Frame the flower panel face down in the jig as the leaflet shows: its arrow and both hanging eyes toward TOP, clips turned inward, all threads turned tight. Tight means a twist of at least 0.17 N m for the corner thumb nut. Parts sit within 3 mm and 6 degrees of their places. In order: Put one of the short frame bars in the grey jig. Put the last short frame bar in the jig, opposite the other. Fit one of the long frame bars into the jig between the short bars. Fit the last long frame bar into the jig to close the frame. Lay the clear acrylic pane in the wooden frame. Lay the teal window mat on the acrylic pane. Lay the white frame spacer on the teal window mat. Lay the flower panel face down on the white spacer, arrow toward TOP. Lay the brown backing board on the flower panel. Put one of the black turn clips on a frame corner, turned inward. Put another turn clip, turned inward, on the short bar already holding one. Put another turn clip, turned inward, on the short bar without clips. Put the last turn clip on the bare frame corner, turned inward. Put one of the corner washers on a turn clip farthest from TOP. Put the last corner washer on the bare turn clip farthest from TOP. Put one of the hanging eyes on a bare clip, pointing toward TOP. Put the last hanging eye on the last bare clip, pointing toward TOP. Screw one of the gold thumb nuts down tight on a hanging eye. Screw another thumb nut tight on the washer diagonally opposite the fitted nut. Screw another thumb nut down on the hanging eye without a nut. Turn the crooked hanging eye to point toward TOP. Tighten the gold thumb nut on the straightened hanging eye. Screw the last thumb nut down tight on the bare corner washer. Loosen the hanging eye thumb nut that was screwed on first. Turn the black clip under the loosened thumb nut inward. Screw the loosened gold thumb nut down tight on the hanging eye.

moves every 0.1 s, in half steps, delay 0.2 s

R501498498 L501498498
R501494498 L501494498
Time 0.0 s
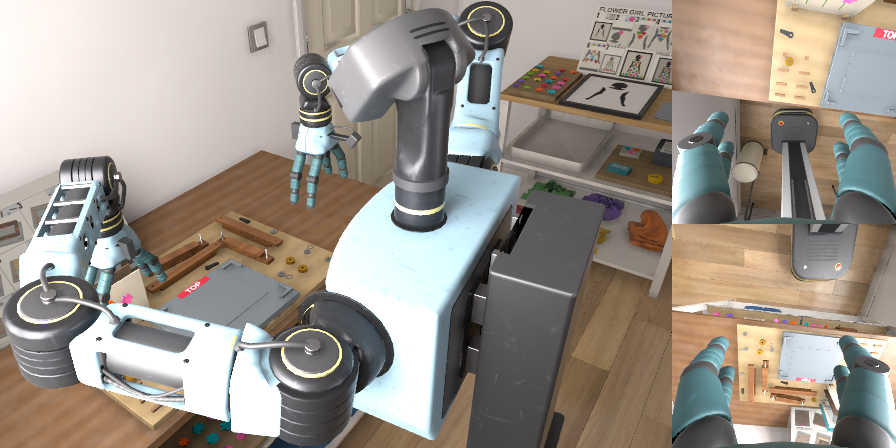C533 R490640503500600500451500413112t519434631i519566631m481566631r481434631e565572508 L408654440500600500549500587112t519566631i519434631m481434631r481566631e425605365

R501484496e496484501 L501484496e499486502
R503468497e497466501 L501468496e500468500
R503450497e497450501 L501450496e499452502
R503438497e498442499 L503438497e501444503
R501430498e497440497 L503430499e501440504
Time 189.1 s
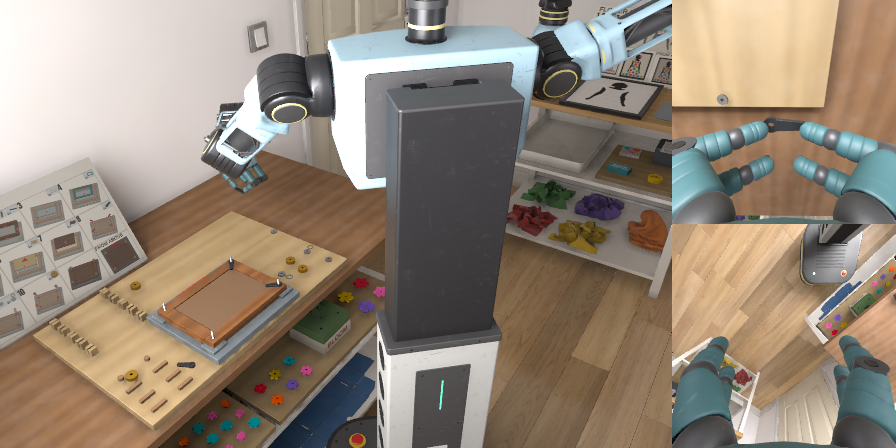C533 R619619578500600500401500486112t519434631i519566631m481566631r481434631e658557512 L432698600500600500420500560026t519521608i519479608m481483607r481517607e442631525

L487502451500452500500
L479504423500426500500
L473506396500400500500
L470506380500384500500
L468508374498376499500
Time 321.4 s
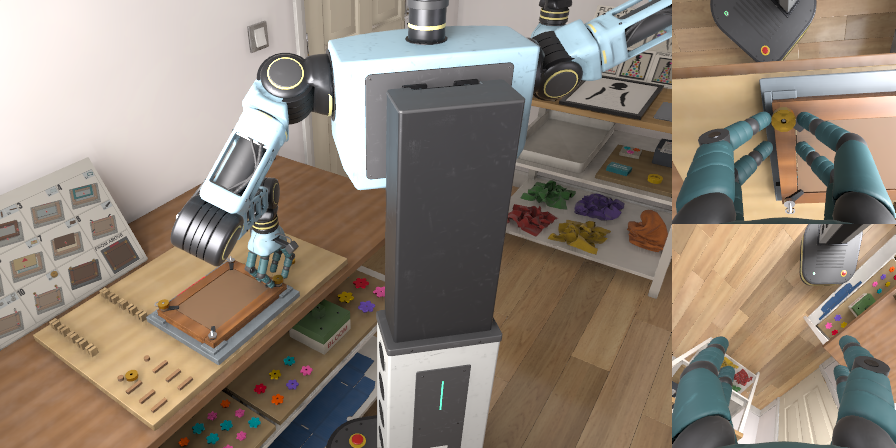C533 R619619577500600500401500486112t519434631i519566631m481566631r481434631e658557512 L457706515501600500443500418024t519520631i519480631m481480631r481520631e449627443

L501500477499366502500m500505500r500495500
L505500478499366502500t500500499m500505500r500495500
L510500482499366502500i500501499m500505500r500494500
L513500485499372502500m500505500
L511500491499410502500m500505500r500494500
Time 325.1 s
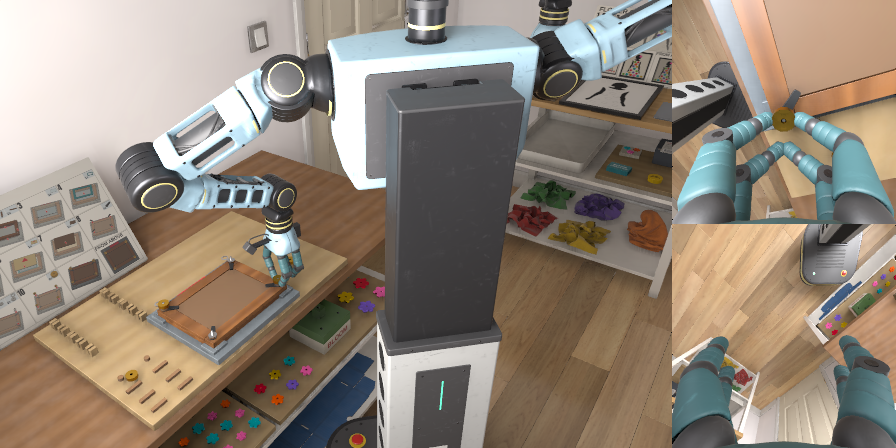C533 R619619577500600500401500486112t519434631i519566631m481566631r481434631e658557512 L465706515499600500449499586017t519516630i519483631m481495630r481505630e420614467

L497498478500634500500
L494500479501636498500
L490500480501628498500
L492498487500590500500
L494498492500546500500
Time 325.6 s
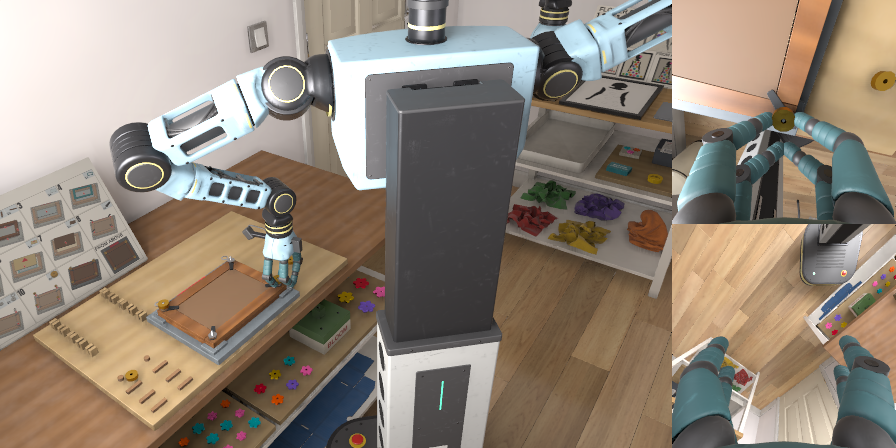C533 R619619577500600500401500486112t519434631i519566631m481566631r481434631e658558512 L465706511500600500548500588017t519516630i519483631m481495630r481505630e415608474

hold
hold
hold
L500500500500496500500t500488496i500519492m500517491r500483491
L502500501500486500500t500496499i500507498m500506497r500494497
L504500506500452500500t500501500i500499500m500499500r500501500
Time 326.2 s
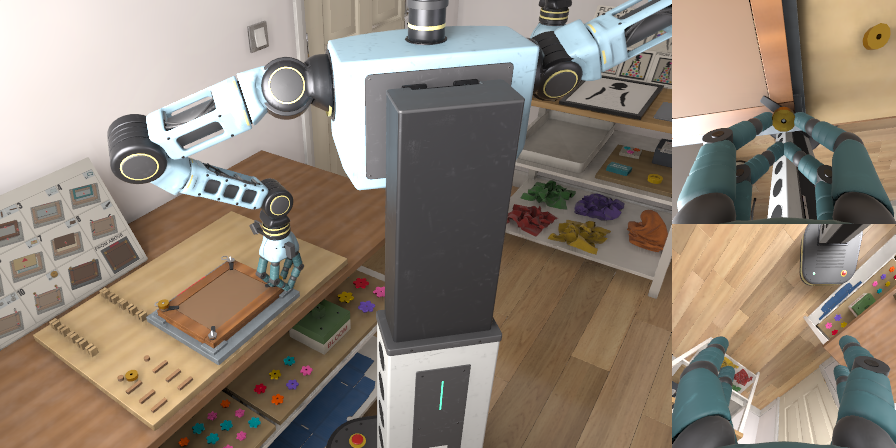C533 R619619578500600500401500486112t519434631i519566631m481566631r481434631e658558512 L465706509500600500572500570017t519516630i519483631m481495630r481505630e414605476

L507500511500412500500t500503500i500497500m500497500r500503500
L508500515500382500500t500505500i500496500m500495500r500505500e514526477
L506500519500370500500t500508500i500493500m500486500r500514500e518530472
L502500520500366500500t500506500m500486500r500514500e521530469
L497498520500364500500t500500501i500499500e521528467
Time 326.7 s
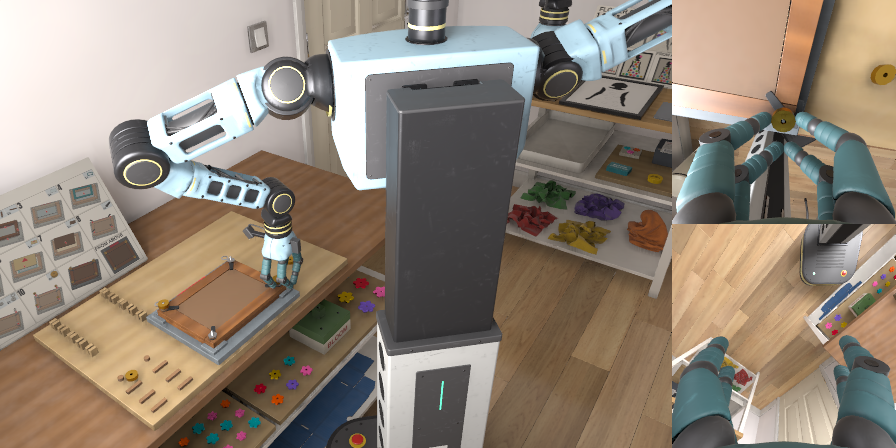C533 R619619577500600500401500486112t519434631i519566631m481566631r481434631e658558512 L466706511500600500535500594025t519520631i519479631m481492630r481508630e415607474

L494498519499362502500i500502500
L490500518499364502500m500497501
L485500514500364500500t500499500r500501501
L482500511502364501500e539528447
L479500506502364501500e550530439
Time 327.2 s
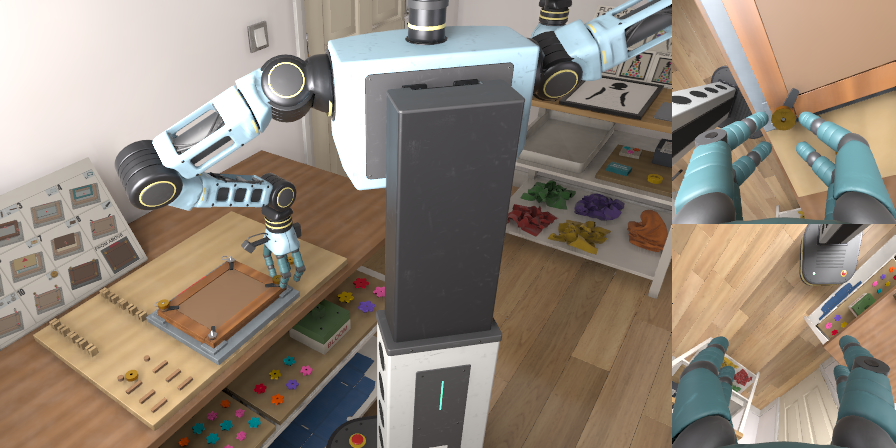C533 R619619577500600500401500486112t519434631i519566631m481566631r481434631e658558512 L465706516500600500438500578030t519523632i519476631m481478631r481522631e420614467

L478500501499364502500e563536432
L478500497499364502500e571536433
L479500493499364502500e581538434
L480500489499364502500e591538435
L483500488500364500500e600536440
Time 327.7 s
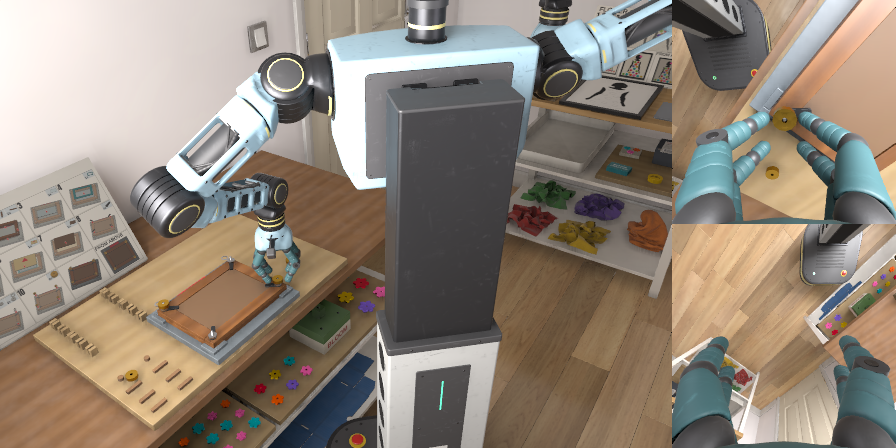C533 R619619577500600500401500486112t519434631i519566631m481566631r481434631e658557512 L460706517500600500403500476029t519522631i519477631m481477631r481523631e434622451

L485500482502364501500e608534447
L489500482501364503500t500494500i500505500m500506500r500494500e616532456
L492500479499366502500e623530465
L497500478499366502500t500494500i500505500m500506500r500494500e628528477
L503500478499364502500t500500499i500505500m500506500r500494500
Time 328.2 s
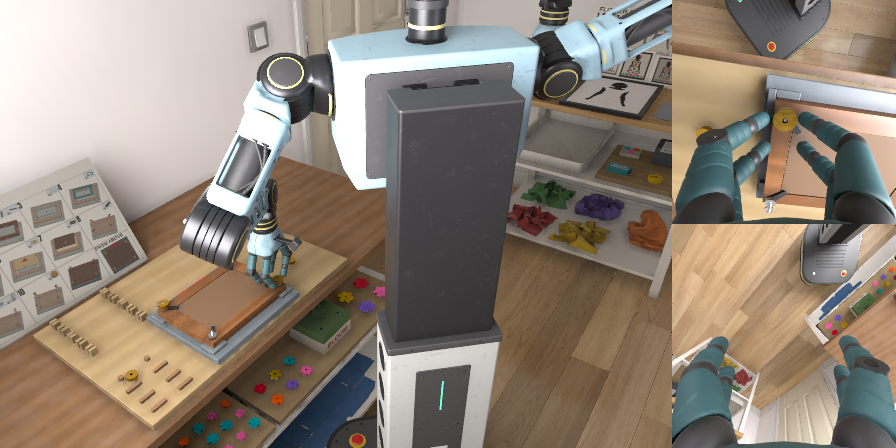C533 R619619577500600500401500486112t519434631i519566631m481566631r481434631e658558512 L457706515501600500461500408027t519521631i519478631m481478631r481522632e452628442

L507500479499364502500i500501500m500506500r500494500
L512500483499364502500m500506500r500494500
L514502484499364502500m500506500r500494500
L517502487500364500500m500506499r500494499e617504528
L518500489500372500500m500506499r500494499e573496516
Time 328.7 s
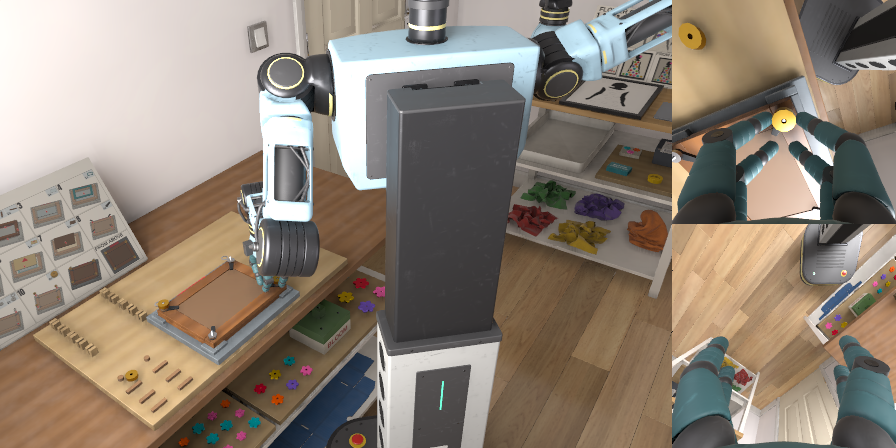C533 R619619577500600500401500486112t519434631i519566631m481566631r481434631e658558512 L458706510500600500559500419023t519520631i519481632m481487631r481512632e481633440

L512500496499412502500i500502499r500497499e530494504
L507500498499456502500t500494498i500512496m500509496r500491496
Lt500488496i500522492m500517491r500483491
Lt500484493i500528487m500523486r500477486
hold
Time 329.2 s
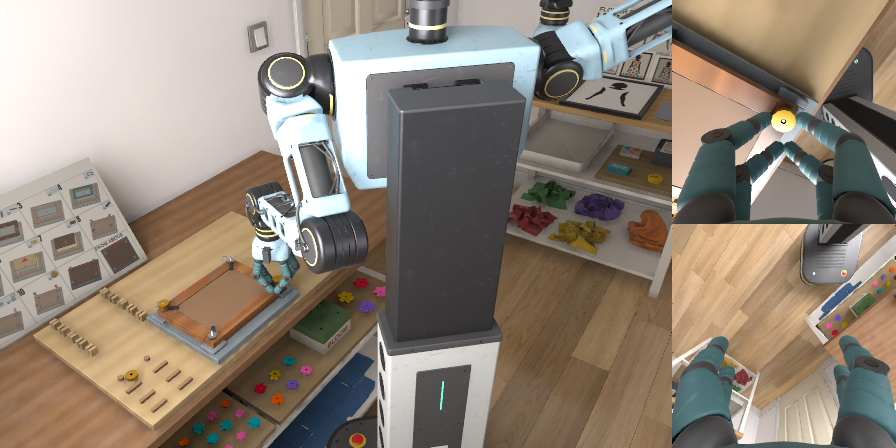C533 R619619577500600500401500486112t519434631i519566631m481566631r481434631e658557512 L461706508500600500599500487022t519519631i519481631m481493631r481507631e496633443

L498500499500508500500t500484494
L492500499500546500500t500488496i500523490m500518490r500481490
L484500503501590498500t500493498i500515494m500511494r500488494
L481500506501622498500t499494498i500514495m500510495r500490495
L480500510501634498500t499492497i500517493m500513493r500487493
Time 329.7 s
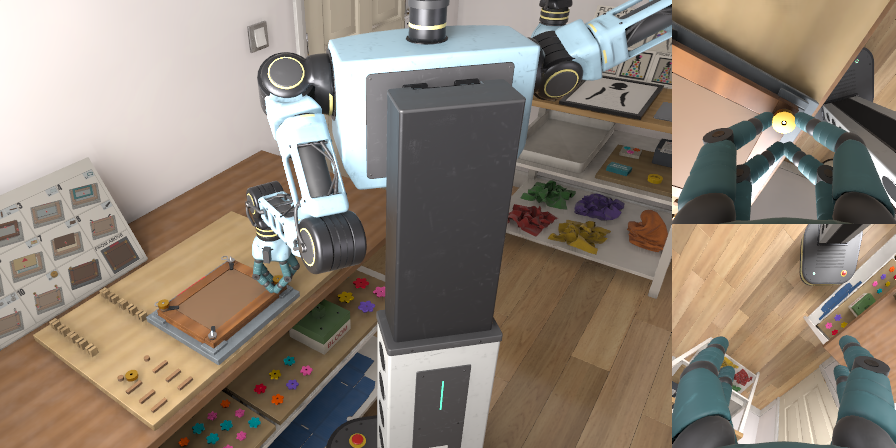C533 R619619578500600500401500486112t519434631i519566631m481566631r481434631e658557512 L461706508499600500598500480018t519517630i519483631m481495630r481505630e494633442

L483500513500638500500t499489497i500519493m500516492r500484492
L486500516500638500500t500487495i500521491m500518490r500482490
L489500520500638500500t500485494i500523489m500520488r500480488
L493500521501638498500t500484494i500525488m500522487r500478487
L499500521499638497500t500484494
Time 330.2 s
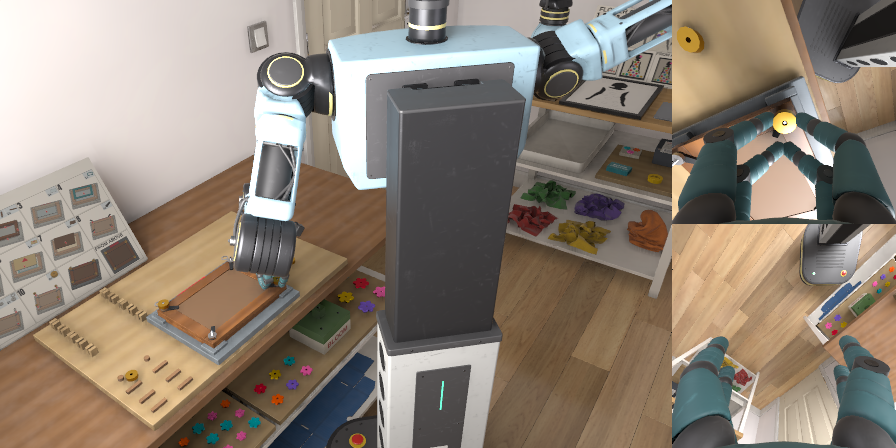C533 R619619577500600500401500486112t519434631i519566631m481566631r481434631e658557512 L457706511499600500539500408018t519518630i519483631m481494630r481505630e466630438

L502500520499638497500
L506500519501638498500
L511500518501638498500
L514500515500638500500
L515500511500638500500
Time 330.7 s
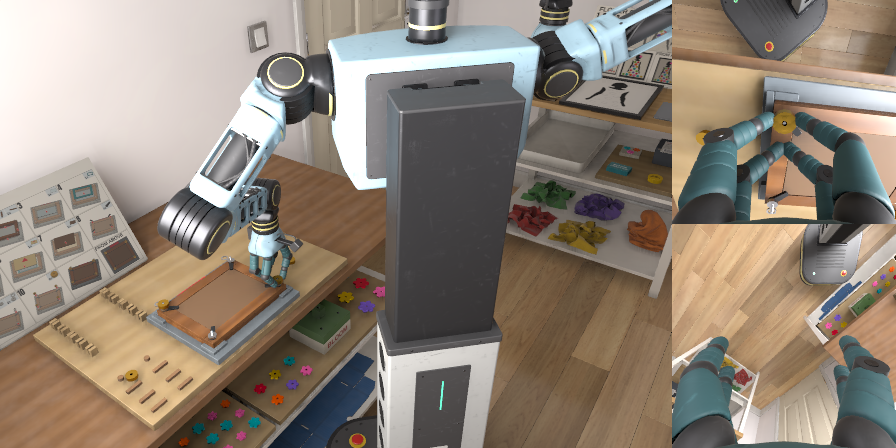C533 R619619577500600500401500486112t519434631i519566631m481566631r481434631e658557512 L458706515500600500441500420018t519517630i519484631m481494630r481505630e439623447

L517500506501638498500e434464573
L518500502501638498500e449470565
L520500498501638498500e460474558
L518500496500638500500e468478553
L518500491500638500500e475480544
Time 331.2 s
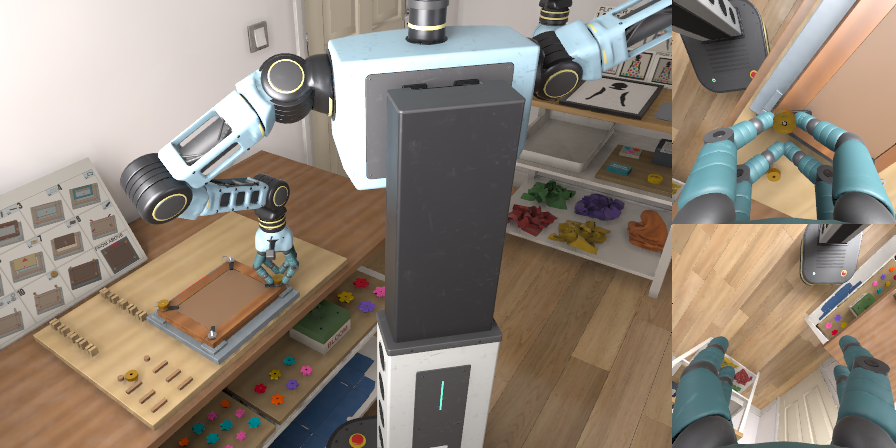C533 R619619577500600500401500486112t519434631i519566631m481566631r481434631e658557512 L462707517500600500401500510017t519517630i519484631m481494630r481505630e423615462

L515500486500640500500e479480537
L512500483501640498500e481478532
L509500480499638497500e484480528
L505500478499636497500e485478520
L501500479500636500500
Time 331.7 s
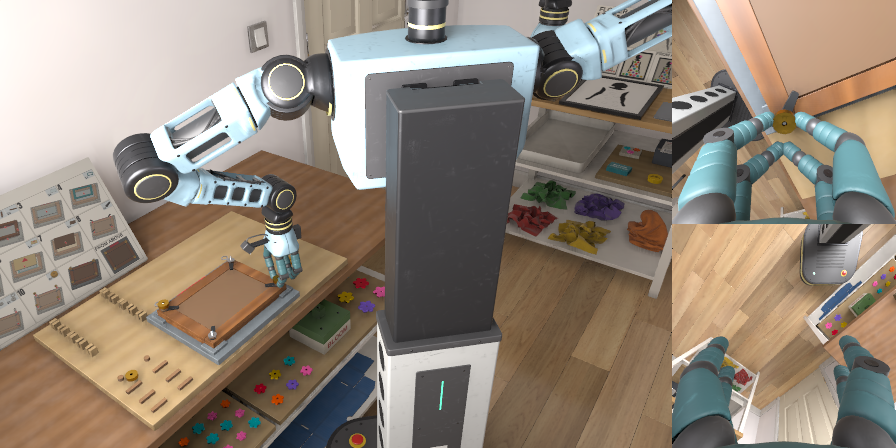C533 R619619577500600500401500486112t519434631i519566631m481566631r481434631e658557512 L465707514499600500459500591017t519517630i519484631m481494630r481505630e417611472

L497500478501638498500
L494500479500630500500
L496500486500590500500
L499500491500546500500
hold
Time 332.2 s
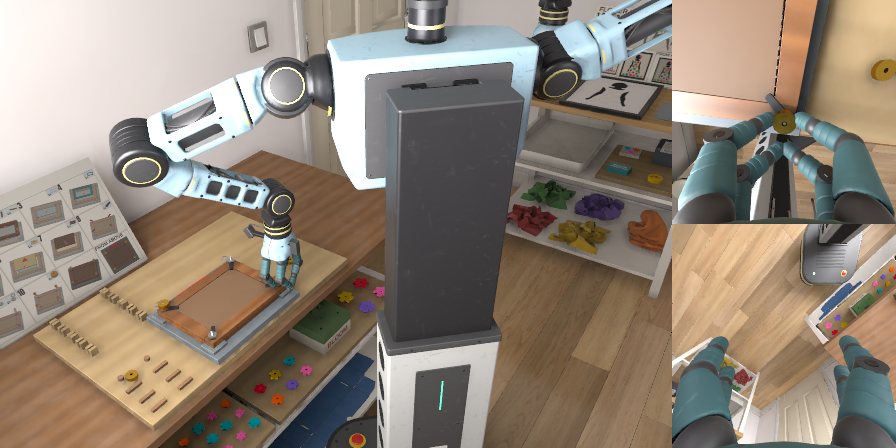C533 R619619578500600500401500486112t519434631i519566631m481566631r481434631e658557512 L465707510500600500557500582017t519517630i519484631m481494630r481505630e414606476

L501500496
hold
L501500498500500500500
hold
hold
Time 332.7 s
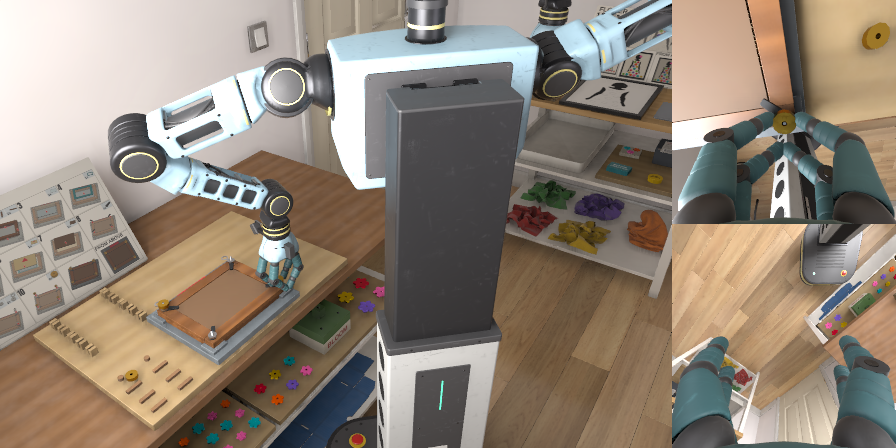C533 R619619578500600500401500486112t519434631i519566631m481566631r481434631e658557512 L464707510500600500573500568017t519517630i519484631m481494630r481505630e414605477

hold
L501500498500500500500
hold
Lm500521487r500479487
Lm500520487r500480487
Lt499486495i500524489m500519488r500481488
L501500498500496500500t500493498i500512496m500508495r500492495
L503500497500492500500t500501500i500499500m500497500r500503500
L506500500501464498500t500502500i500498500m500494500r500506500
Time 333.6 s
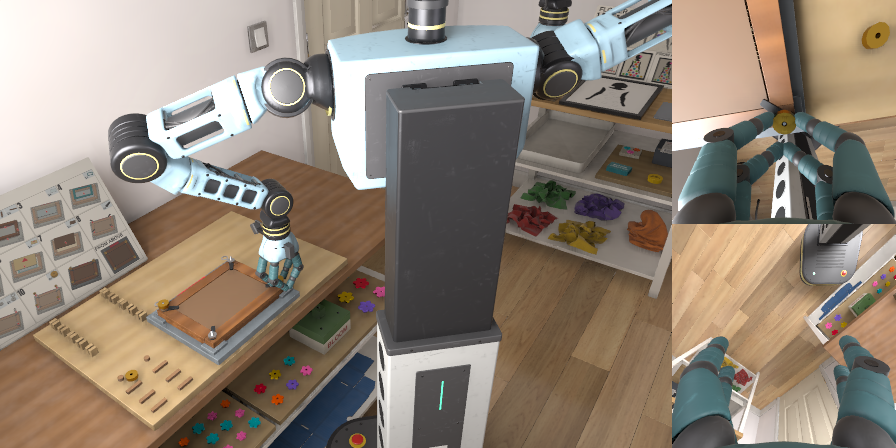C533 R619619578500600500401500486112t519434631i519566631m481566631r481434631e658557512 L464707510499600500573500568017t519517630i519484631m481494630r481505630e414605477

L508500507501422498500t500504500i500496500m500493501r500507501
L510500514500386500500t500507500i500494500m500485501r500515501
L509500518500366500500i500494500m500487501r500514501
L504498518500358500500t500501501i500498500
L499498521500356500500e515522475
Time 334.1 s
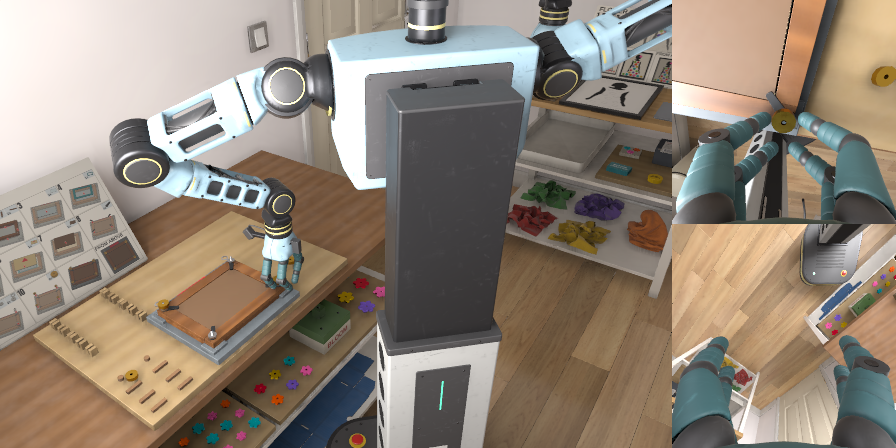C533 R619619577500600500401500486112t519434631i519566631m481566631r481434631e658557512 L466707512500600500523500597032t519525630i519477631m481481631r481518631e415608475

L494500519500356500500e516522472
L488500517500356500500e519522468
L485500514500356500500e518518466
L482500511500356500500e521518461
L479500508499356502500m500501500r500499500e528520454
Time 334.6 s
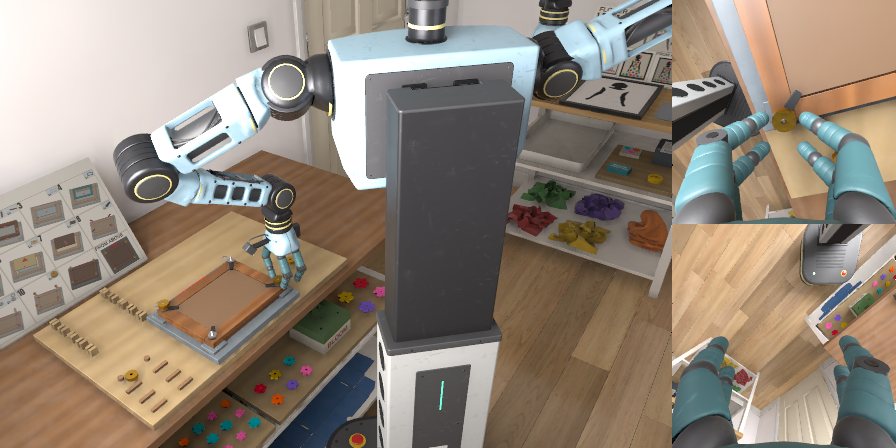C533 R619619577500600500401500486112t519434631i519566631m481566631r481434631e658557512 L465706516500600500432500573030t519523631i519476631m481477631r481524631e417612471

L478500503499358502500e535522444
L477500499500358500500e547526435
L477500492502356501500e560530427
L479500487499356502500e573534421
L482498484499356502500e587538422
